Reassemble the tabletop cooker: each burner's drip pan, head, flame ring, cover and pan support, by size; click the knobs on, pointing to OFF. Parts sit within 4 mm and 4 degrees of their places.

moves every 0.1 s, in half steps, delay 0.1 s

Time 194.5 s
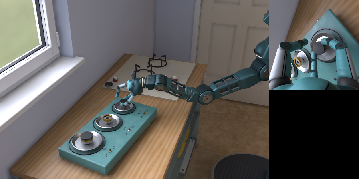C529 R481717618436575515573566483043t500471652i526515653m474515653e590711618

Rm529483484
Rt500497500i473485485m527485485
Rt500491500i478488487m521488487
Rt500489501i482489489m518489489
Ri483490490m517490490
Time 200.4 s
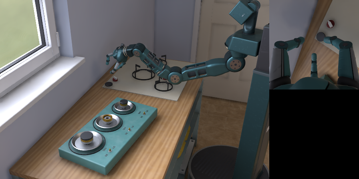C529 R463710703451583526573556461064t500460652i535520652m465520653e558710672

hold
hold
R492510503t500497500i502501500m498501500 B500500500
R485524506
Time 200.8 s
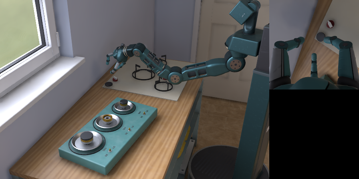C529 R462711703451583526573556461065t500460652i535520652m465520653e558710672

R473544514i502501500m498501500
R464562518
R458568520
R462566520
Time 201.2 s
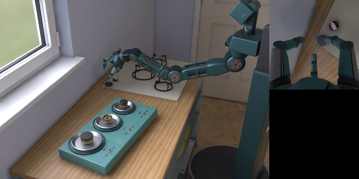C529 R455724707451583526573555460068t500458652i537521652m463521653e557707673

R478564511
R492564503
R500552500
R500536500
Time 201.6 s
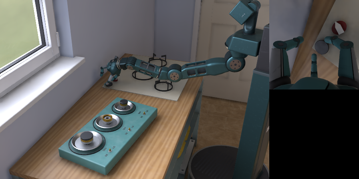C529 R452737708451583526573556461068t500458652i537521652m463521653e558708674

R500516500
hold
hold
Rt500503500i499499501m503499500
Rt500508500i497498501m504497500
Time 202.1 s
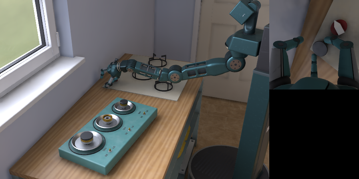C529 R452738708451583527573556461067t500458652i536521652m464521653e558709674

Rt500505500
Rt500505500i496498500m500500499
R500506500t500504500i496498500
Ri496498500
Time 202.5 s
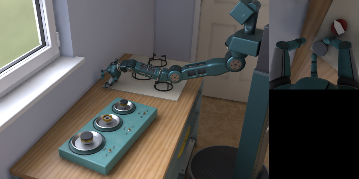C529 R452738708451583527573556461059t500465652i532519652m464521652e558709674

Rt500505498i493496498m509495498
Rt500513495i482490493m521488494
Rt500522491i472484486m532481487
Rt500520491i470483484m534480484
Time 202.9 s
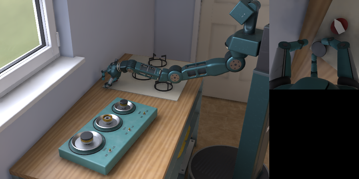C529 R452739707451583526573556461044t500480647i528516651m466519652e558709674

Rt500510495i473484486m532481485
Rt500480508i501501502m506497501
Rm507496501
Ri501501502m508495501
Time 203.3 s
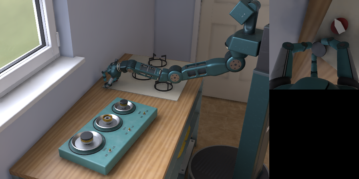C529 R452738708450583526573556461050t500473650i529517652m466520653e558709674

Rm510494499
Rm511494498
Ri499499500m512493497
Ri498499500
R500500503m513492497
R500478503m514492496
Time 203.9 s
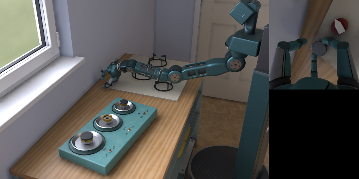C529 R452738708450583526573556461054t500468652i530517653m467519654e558709674

R500454497i497498499m515491495
R498450462501494502500m514492495
R496468419500488500500i492495498
R495480400500486500500i489494497
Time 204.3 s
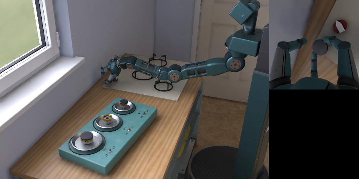C529 R452731702450583525574556463053t500468652i535520654m473516652e557709670

R494482399500484500500i488493497
R495482400500484500500i486492496
R495480400500486500500i485492496
R495482400500486500500i484491495
